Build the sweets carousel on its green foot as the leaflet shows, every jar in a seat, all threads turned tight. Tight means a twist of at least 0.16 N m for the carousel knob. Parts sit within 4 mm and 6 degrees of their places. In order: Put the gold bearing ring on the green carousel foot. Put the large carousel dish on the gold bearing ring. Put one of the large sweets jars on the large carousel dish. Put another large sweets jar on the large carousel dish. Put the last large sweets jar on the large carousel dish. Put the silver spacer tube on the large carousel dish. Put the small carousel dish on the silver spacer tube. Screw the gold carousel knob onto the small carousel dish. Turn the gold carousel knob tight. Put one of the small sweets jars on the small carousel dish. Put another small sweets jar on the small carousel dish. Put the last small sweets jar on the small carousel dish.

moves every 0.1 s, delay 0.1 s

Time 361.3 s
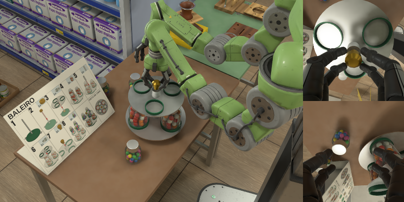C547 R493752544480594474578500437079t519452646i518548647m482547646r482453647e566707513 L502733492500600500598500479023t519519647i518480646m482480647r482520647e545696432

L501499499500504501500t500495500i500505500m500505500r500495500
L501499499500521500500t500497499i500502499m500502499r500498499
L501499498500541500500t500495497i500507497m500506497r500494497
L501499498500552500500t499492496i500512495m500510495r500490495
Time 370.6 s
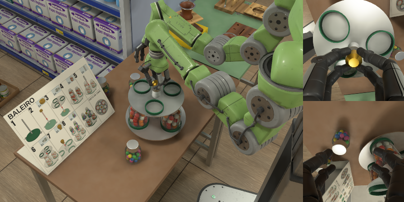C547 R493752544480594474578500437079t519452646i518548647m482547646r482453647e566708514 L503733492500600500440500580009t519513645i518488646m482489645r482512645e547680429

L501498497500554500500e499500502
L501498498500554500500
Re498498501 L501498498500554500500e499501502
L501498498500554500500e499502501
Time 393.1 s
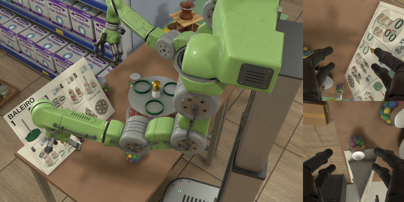C547 R445752553480594474578499437079t519452646i518548647m482547646r482453647e518708523 L417760439509596526405500531079t518547647i518452647m482453647r482547647e488707406

hold
R497505489503500498500
R491514479505501496500
R487522470506501495500
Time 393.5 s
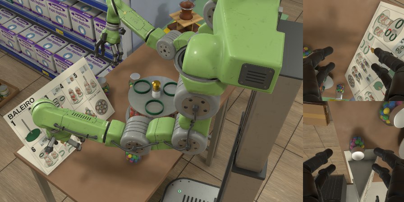C547 R445753552481595476578500437079t519452646i518548647m482547646r482453647e518709521 L418760439508596526405500531079t518547647i518452647m482453647r482547647e488707406

R486525467506500496500
R489521471506501496500
R494514479505503497500
R498506490503503499500
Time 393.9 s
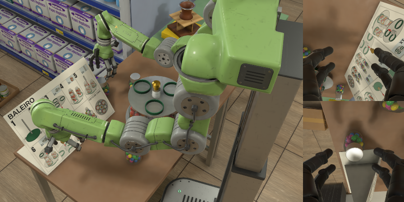C547 R439763540487598484577500436079t519452646i518548647m482547646r482453647e516712514 L418760439509596526405500531079t518547647i518452647m482453647r482547647e488707406

hold
R501500500500500500500
hold
R500501500t500503500i500498500m500497500r500503500
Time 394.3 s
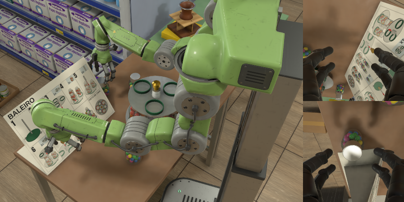C547 R439765537488598487575501434079t519452646i518548647m482547646r482453647e515713512 L418760439508596526405500531079t518547647i518452647m482453647r482547647e488707406

R499507500t500509500i500492500m500491500r500508500
R499514501t500512500i500488500m500488500r500512500
R500518500500500500500t500512500i500488500m500488500r500512500
R501517500t500511500i500488500m500488500r500512500
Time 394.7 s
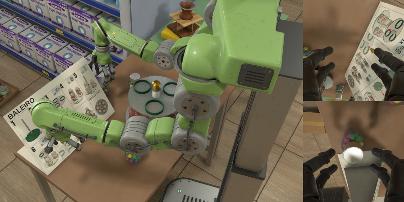C547 R438768537489598487576500435066t519460646i518542647m482540646r482459647e515713512 L418760439508596526405500531079t518547647i518452647m482453647r482547647e488707406

R501512500500500500500t500511500i500488500m500488500r500512500
R501505500t500511500i500488500m500488500r500512500
Rt500511500i500487500m500488500r500512500
Rt500511500i500487500m500488500r500512500
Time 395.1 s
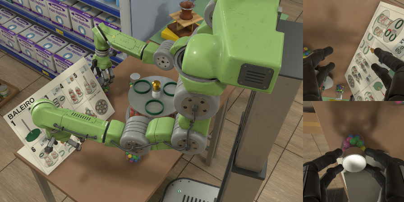C547 R438774538489598487575499434038t519473646i518528647m482527647r482473647e515714512 L418760439508596526405500531079t518547647i518452647m482453647r482547647e488707406

Rt500502499i500495498m500495498r500504498
Rt500507497i500487495m500486495r500513495
Rt500510495i500483492m500482492r500517492
R500498500i500484494m500484494r500517494
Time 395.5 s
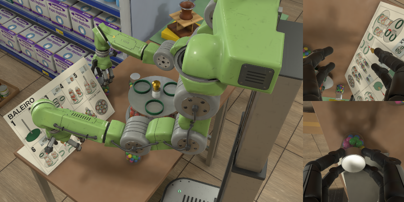C547 R438774537489599487575500434030t519477647i518523647m482523647r482476647e515714512 L418760439508596526405500531079t518547647i518452647m482453647r482547647e488707406

R501490500
R501481500500501500500i500486495
R503476501500505500500t499512496i500483494m500482494r500519493
R505473503500510500500t499511496i500484494m500484494r500517494
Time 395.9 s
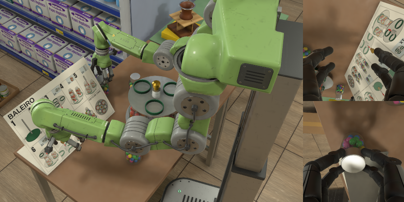C547 R438770538489599487575500434029t519478646i518522646m482522646r482477646e515713512 L418760439508596526405500531079t518547647i518452647m482453647r482547647e488707406

R507464506499516501500t499512496i500482493m500481493r500520493
R506453507499520501500t500514495i500479492m500479492r500522492
R504450504499521501500t500515494i500478491m500478491r500523490
R502452500499521500500
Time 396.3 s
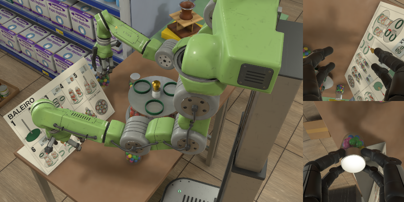C547 R440756540485598489559500419028t519478646i518522646m482522646r482477646e517712512 L418760439508596526405500531079t518547647i518452647m482453647r482547647e488707406

R502462499499517500500r500523491
R501474499500511500500
R501486500500506500500
hold
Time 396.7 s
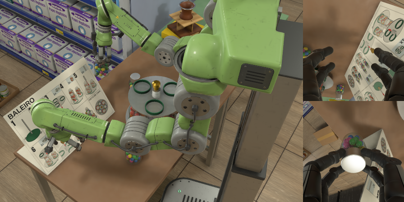C547 R441740540482598493538500407028t519478645i518522646m482522646r482478646e516709513 L418760439508596526405500531079t518547647i518452647m482453647r482547647e488707406

hold
hold
hold
hold
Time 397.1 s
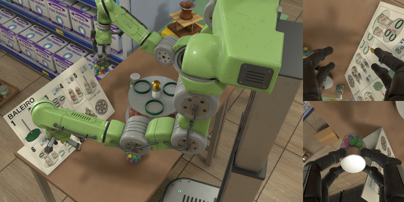C547 R440739541481598493536500407028t519478645i518522646m482522646r482478646e516708513 L418760439508596526405500531079t518547647i518452647m482453647r482547647e488707406

B494498500
B483494500
R504498499500500500500 B471489500
B460486500
